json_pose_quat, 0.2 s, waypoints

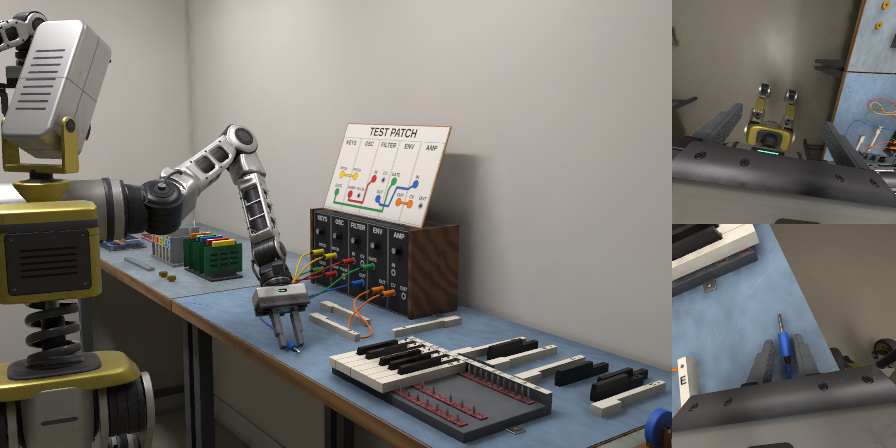R -79 -457 16, -64 0 -77, -1 100 1, 27. L 341 -4 464, 0 0 -100, 0 -100 0, 110. Base. Camera -1471 34 495, 91 -39 -16, -39 -92 0
{"right": {"position": [-0.079, -0.457, 0.016], "rotation": [0.341, 0.007, -0.940, 0.000], "gripper": 0.027}, "left": {"position": [0.341, -0.004, 0.464], "rotation": [0.000, 1.000, 0.000, 0.000], "gripper": 0.110}, "base": [0.000, 0.000, 0.000]}

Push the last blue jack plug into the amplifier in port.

{"right": {"position": [-0.078, -0.457, 0.016], "rotation": [0.341, 0.008, -0.940, 0.000], "gripper": 0.000}, "left": {"position": [0.342, -0.004, 0.464]}}
